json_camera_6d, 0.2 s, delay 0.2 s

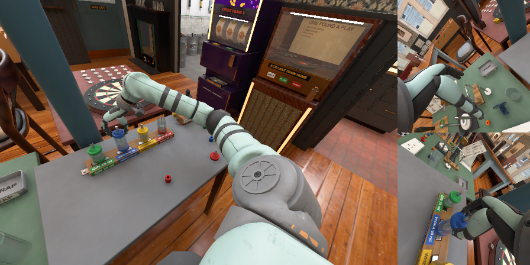R -298 1 543, -10 74 67, -96 11 -26, 33, tips 12 16 104, 18 62 105, 3 62 105. L -504 113 139, -11 74 66, 79 47 -40, 81, tips 13 10 103, 18 -89 104, 3 -90 105. Base. Head -52 37. Camera 515, 11 -74 -67
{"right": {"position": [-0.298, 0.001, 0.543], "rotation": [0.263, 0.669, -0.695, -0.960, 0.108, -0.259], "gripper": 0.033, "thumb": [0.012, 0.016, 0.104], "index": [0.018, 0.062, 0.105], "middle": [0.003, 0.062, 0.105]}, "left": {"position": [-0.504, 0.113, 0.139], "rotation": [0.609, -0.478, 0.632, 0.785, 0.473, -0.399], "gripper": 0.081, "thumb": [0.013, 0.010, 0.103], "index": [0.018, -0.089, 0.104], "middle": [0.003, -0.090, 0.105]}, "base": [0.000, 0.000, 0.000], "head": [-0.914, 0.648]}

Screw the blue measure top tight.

{"right": {"position": [-0.299, 0.001, 0.544], "rotation": [-0.500, 0.543, -0.675, -0.860, -0.403, 0.312], "gripper": 0.018, "thumb": [0.014, 0.036, 0.099], "index": [0.017, 0.048, 0.102], "middle": [0.004, 0.055, 0.103]}, "left": {"position": [-0.504, 0.113, 0.139], "rotation": [0.609, -0.478, 0.633, 0.785, 0.474, -0.399], "gripper": 0.081, "thumb": [0.013, 0.010, 0.103], "index": [0.018, -0.089, 0.104], "middle": [0.003, -0.090, 0.105]}, "base": [0.000, 0.000, 0.000], "head": [-0.914, 0.648]}
